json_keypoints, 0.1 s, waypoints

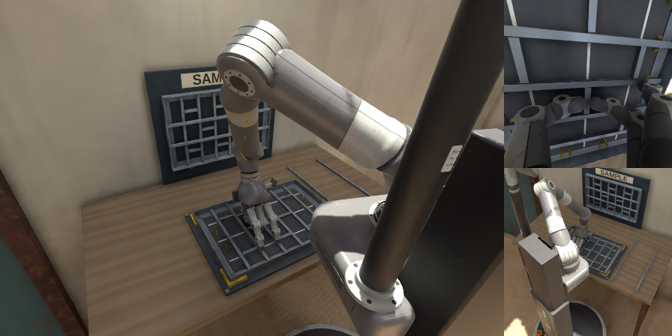R 373 247 19, -23 -6 -97, -93 -29 24, 6, tips 0 -16 157, 30 95 176, 0 13 160, -30 95 176. Base. Camera -283 420 680, 82 -20 -53, -21 -98 3
{"arm": {"points": [401.6, 254.2, 135.1, 385.2, 250.4, 15.6, 361.6, 243.1, 21.8], "thumb": [0.0, -16.0, 156.8], "index": [30.3, 94.6, 176.3], "middle": [0.0, 12.8, 160.4], "ring": [-30.3, 95.0, 176.0]}, "base": [0.0, 0.0, 0.000]}

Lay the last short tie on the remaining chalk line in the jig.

{"arm": {"points": [401.4, 255.0, 134.2, 389.2, 251.2, 13.7, 358.0, 241.7, 21.9], "thumb": [0.0, -21.8, 156.9], "index": [30.3, 94.6, 176.2], "middle": [0.0, 14.9, 159.4], "ring": [-30.3, 94.9, 176.1]}, "base": [0.7, 0.0, -0.001]}
